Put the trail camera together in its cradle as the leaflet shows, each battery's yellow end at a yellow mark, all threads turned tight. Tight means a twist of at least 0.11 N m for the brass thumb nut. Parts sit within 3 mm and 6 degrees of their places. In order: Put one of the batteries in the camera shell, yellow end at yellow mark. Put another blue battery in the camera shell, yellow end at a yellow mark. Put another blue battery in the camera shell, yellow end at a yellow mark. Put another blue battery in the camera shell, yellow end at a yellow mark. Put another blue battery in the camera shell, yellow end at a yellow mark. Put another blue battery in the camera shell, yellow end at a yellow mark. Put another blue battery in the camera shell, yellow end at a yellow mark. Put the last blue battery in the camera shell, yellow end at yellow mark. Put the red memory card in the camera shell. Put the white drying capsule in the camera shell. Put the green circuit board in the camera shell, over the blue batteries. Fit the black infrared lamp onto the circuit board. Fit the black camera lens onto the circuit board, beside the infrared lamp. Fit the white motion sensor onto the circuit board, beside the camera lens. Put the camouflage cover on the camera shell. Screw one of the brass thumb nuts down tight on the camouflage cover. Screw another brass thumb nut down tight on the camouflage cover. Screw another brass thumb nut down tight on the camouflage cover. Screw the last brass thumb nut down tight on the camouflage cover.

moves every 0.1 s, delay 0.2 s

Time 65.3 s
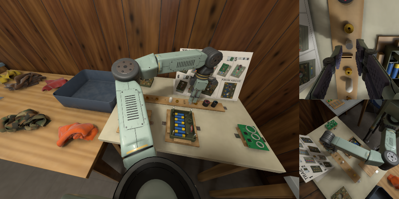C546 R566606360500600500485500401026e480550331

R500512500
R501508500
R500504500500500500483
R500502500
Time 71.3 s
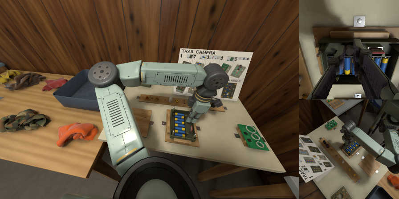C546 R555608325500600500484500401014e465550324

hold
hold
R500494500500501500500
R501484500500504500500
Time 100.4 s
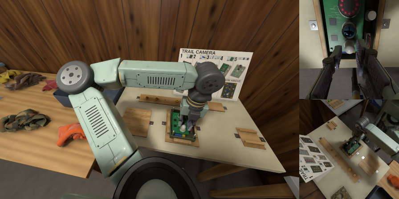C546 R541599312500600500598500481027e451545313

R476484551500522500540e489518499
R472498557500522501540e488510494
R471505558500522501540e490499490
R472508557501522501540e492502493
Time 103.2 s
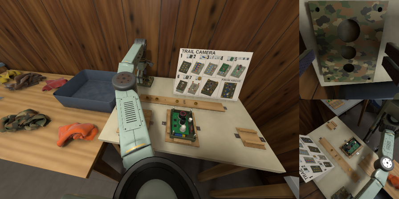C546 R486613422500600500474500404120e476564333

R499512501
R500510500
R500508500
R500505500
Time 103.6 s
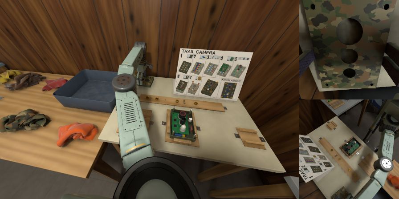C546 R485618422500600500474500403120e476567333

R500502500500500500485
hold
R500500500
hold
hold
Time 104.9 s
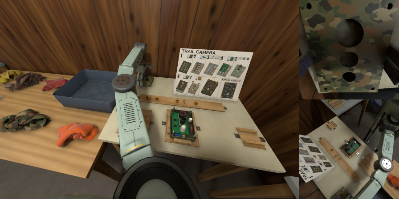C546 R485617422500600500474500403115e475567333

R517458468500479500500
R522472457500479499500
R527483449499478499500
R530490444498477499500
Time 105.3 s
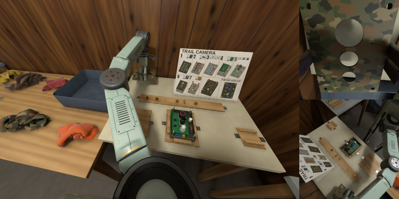C546 R491600413499600501498501400115e468558329

R532493441498476499500
R533495439499475499500
R532495441498476499500
R533495441498476499500
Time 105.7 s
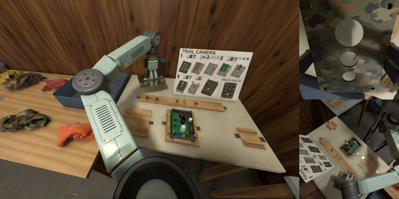C546 R504596389499600502532502405115e453554318

R533495441498476499500
R533495440499476499500
R532496441499476499500
R533496440499475499500e502486494
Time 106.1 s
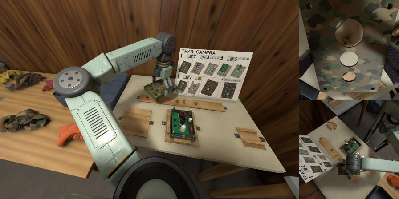C546 R518594365499600501563501422115e447548312

R532496441498476499500e505495502
R532498442498476499500e508497506
R532507443499475500500e512502512
R530519446499476500500e515511518
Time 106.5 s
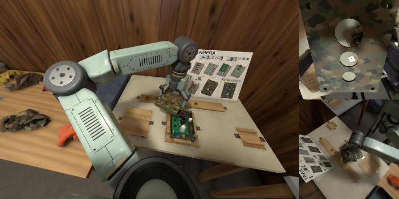C546 R532592340500600501586501449115e447543309

R521528462499480499500e511517517
R510529481499486499500e505513510
R504523493499492499500
R502514497
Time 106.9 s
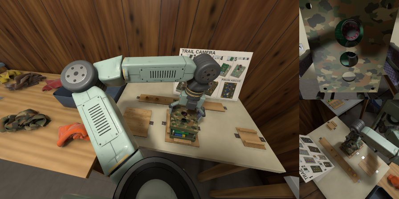C546 R542601322499600501598501479115e453545314

R501506499
hold
hold
hold
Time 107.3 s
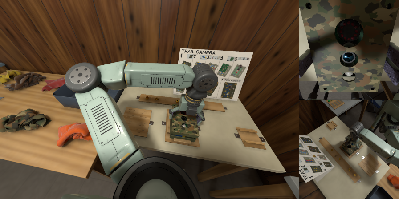C546 R543606321500600500599500483115e453547316

R500500500
R499501500
R499503500
R500504500
R501505500
R500506500
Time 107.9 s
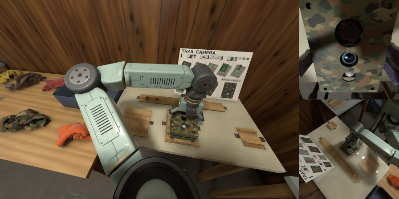C546 R543607321500600500599500483115e453548316

R500506500
R500505500
R500504499
R500503499
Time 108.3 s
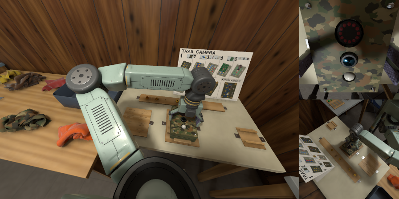C546 R543609321500600500599500483115e453549316

hold
hold
R500501500500500500510
hold
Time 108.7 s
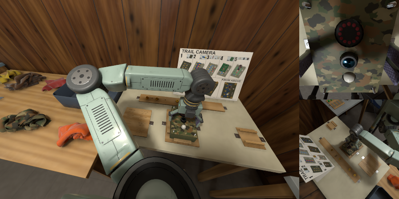C546 R543610321500600500599500483115e453549316

hold
hold
R500497500
R500489500
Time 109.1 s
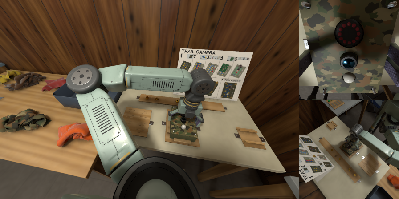C546 R543610321500600500599500483120e453549316

R500478503500495500500
R501465510500479500500e503488497
R502461522500464500460e506488499
R503474540500454500460e509488501
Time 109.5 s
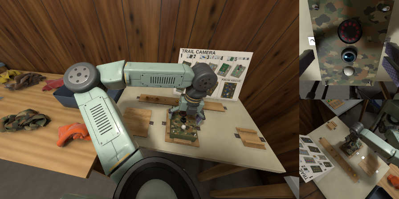C546 R543604321500600500599500490120e453547315

R504492554500448500460e513500509
R504508559499448500460e515504512
R504516561500447500460e517503512
R504520558501449500460e517512515
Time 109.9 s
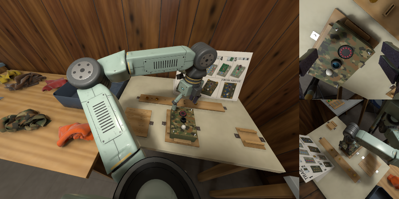C546 R544595339500600500584500555107e456544317

R503521551501453500460e516516516
R502523534501465500460
R501521515501480500460
R500515505501491500462
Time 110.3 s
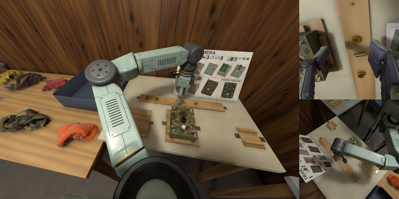C546 R545603362500600499528501596071e463548323

R500508502
R500504500501500500500
hold
hold
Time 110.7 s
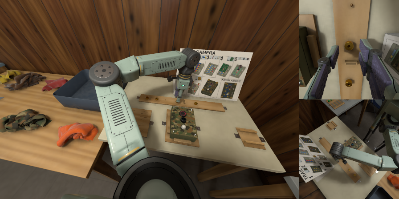C546 R546609364500600499516501599034e464550324

hold
R500506500
R500511500
R500514500
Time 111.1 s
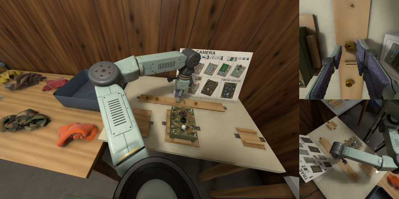C546 R545609364500600500516500599028e464550324

R500513500
R500510500
R500505501500500500486
R500502501
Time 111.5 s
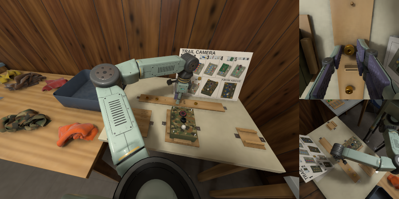C546 R545614364500600500517500599028e464552325

R500501500
hold
hold
hold
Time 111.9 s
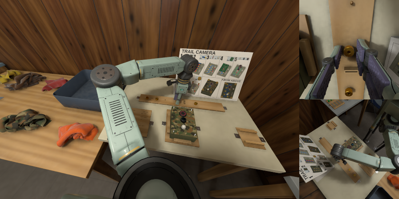C546 R546615364500600500517500599027e464553325

hold
hold
R500498500500500500494
R500492500
R499483498
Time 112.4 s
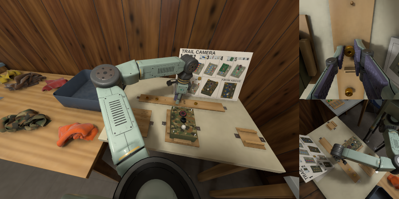C546 R545615364500600500517500599018e464553325

R495471490500502500500
R491461480500503500500
R485458470500504500500e482482482
R482462463499504500500e479485479
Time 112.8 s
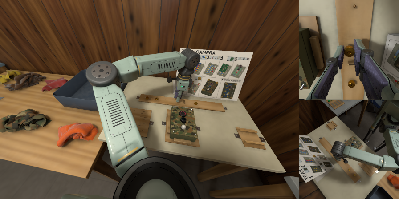C546 R544606361500600500518500598018e463549323

R481465461499504501500e478485477
R482469463499504501500
R488486474499503500500
R493503486499502500500
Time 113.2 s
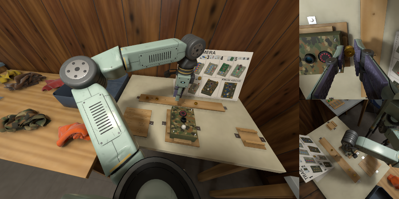C546 R537590346500600501524499597018e454542314

R497510495
R499507499
R500503499
hold
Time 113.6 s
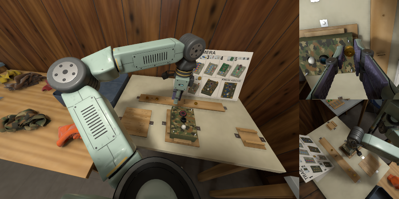C546 R534590340500600500526500597018e450541310

hold
hold
R500505500
R499510500
R500516500
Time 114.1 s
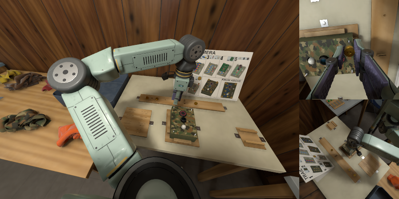C546 R534590340500600500526500597018e450541310

R500520500
R500519500
R500513500
R500508500
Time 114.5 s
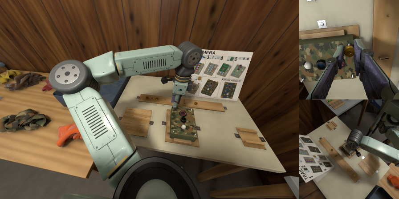C546 R534597340500600500526500597018e449543311

R500504500500504500500
R500502500500525500500e500515507
R500501500500548500500
R500501500500559500500
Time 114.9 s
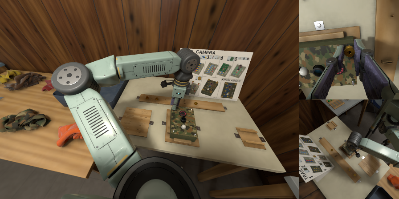C546 R534601340500600500528500596018e449545311

R500501500500562500500
R500501500500562500500e502511505
R500501500500561500500e502506503
R500501499500562500500e501499500
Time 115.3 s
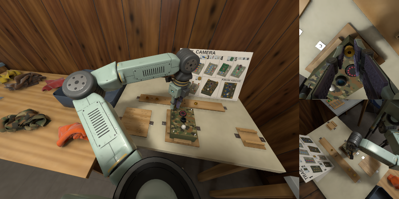C546 R534601340500600500587500549018e448555315

R500501499500561500500e501502501
R500501499500561500500e501497499
R501501499500561500500
R501501499500561500500e501498500
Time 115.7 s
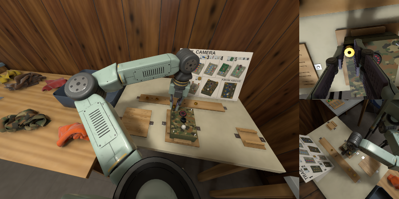C546 R534601340500600500592500462018e448556316

R500500499500561500500e500500500
R500500499500562500500e499496498
R501500499500561500500e502503502
R501500499500562501500e500498500
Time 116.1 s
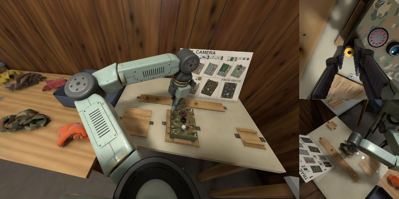C546 R534601340500600500528500404018e448556315

R500500499500562500500e501502501
R500500499500560500500e500498499
R500500499500562500500e501502501
R500500499500562501500e501497500
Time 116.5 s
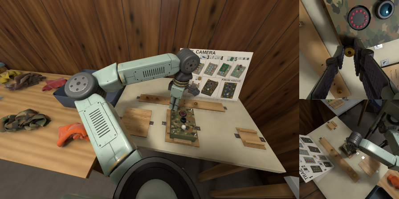C546 R534601340500600501443500418018e448556316

R500500499500561501500e502502502
R500500500500560500500e500498499
R500500500499560500500e500503501
R500500500500561500500e500500500
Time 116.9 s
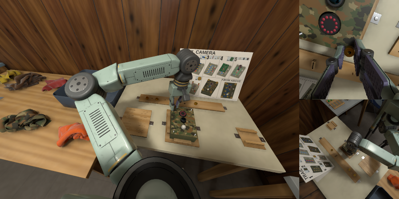C546 R534601340500600501400500495018e449556316

R500500500500558500500e500500500
R500500500500537500500
R500500500500513500500
hold
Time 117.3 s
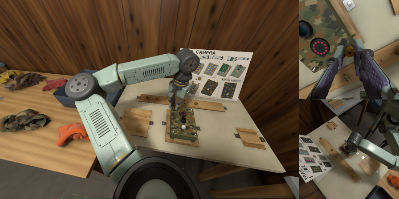C546 R534601340500600500432500573018e449556316

hold
R500500500500475500510
R500500500500450500508
R500500500500440500500
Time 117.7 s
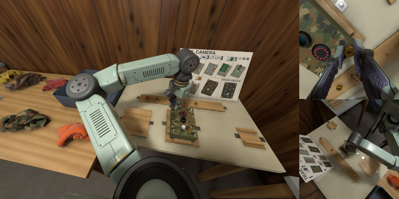C546 R534601340500600500441500580018e449556316

R500500500500440500500
R500500500500438500500e500485493
R500500500500439500500e500491496
R500500500500438500500e499501500
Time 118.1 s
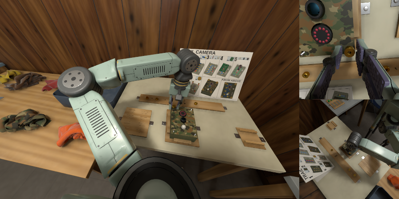C546 R534601340500600500401500513026e449548313

R500500500500439500500e499501500
R500500500500438500500e499503501
R500499500500439500500e500497499
R500500500500438500500e499499499
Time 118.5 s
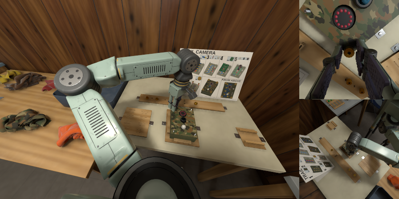C546 R534601340500600500427500431026e449546312

R500500500500439500500e499502500
R500500500500439500500e500500500
R500500500500439500500e500502501
R500500500500440500500e500500500
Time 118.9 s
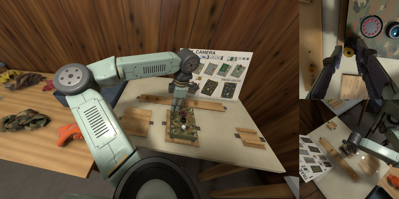C546 R534601340500600500509500400026e449546312

R500500500500440500500e500502501
R500500500500439500500e500496498
R500500500500439500500e500499499
R500500500500440500500e500501500
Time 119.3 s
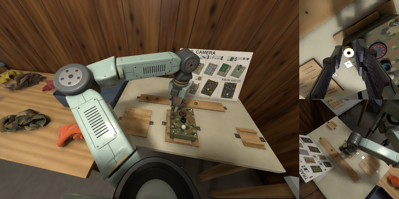C546 R534601340500600500583500444026e449546312

R500500500500438500500e500500500
R500500500500439500500e500502501
R500500500500438500500e500499500
R500500500500439500500e500502501
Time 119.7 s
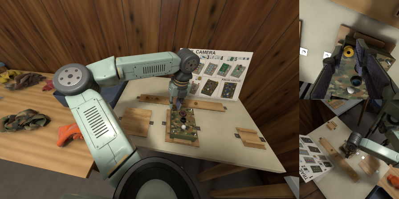C546 R534601340500600500595500530026e449546311

R500500500500444500488e501497499
R500500500500466500500
R500500500500493500500
R500500500500524500500
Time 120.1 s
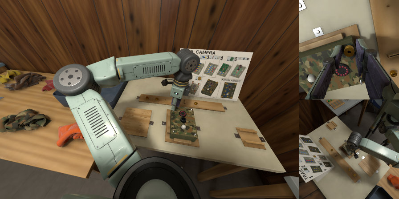C546 R534601340500600500537500593026e449546311

R500500500500548500500
R500500500500559500500e500526511
R500500500500561500494
R500500500500562500500e502513506
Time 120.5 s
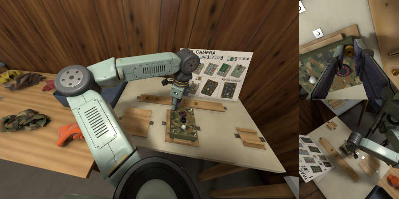C546 R534601340500600500559500581018e448549313

R500500500500562500500e501507503
R500500500500561500500e501499500
R500500500500562500500e501501501
R500500499500561500500e500497499
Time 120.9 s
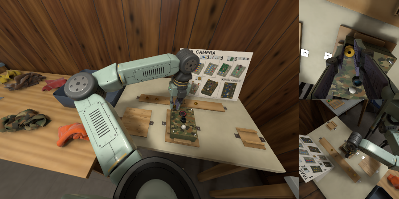C546 R534601340500600500600500505018e448556316

R500500499500562500500e501502501
R500500499500561500500e502498500
R501500500500561500500e501501501
R501500499500562500500e500497499
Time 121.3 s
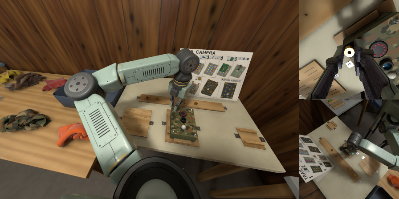C546 R534601340500600500566500425018e448556315

R500500499500562500500e501502501
R500500499500562500500e500503501
R500500499500561500500e500503501
R500500499500561500500e501499500
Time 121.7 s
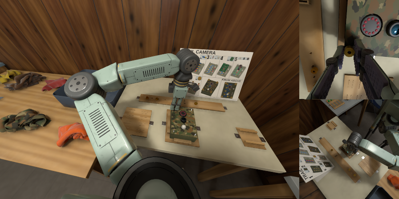C546 R534601340500600500482500402018e449555315

R500500499500562500500e501499500
R500500499500561500500e501499500
R500500499500561500500e502501501
R500500499500560500500e501500500
